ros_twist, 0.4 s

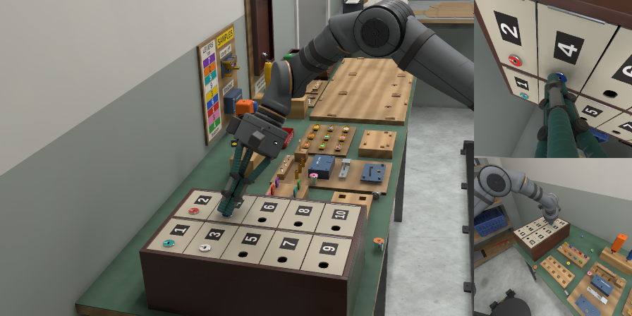R 715 107 155, 36 46 -81, -50 -64 -59, 3. Base. Camera 315 1106 755, 31 -85 -41, -95 -32 -6

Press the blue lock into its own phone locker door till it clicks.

twist: {linear: {x: -0.005, y: -0.003, z: 0.042}, angular: {x: -0.01, y: 0.01, z: 0.01}}
gripper: {position: 0.007}
cmd_vel: {linear: {x: 0.000, y: 0.000}, angular: {z: 0.000}}
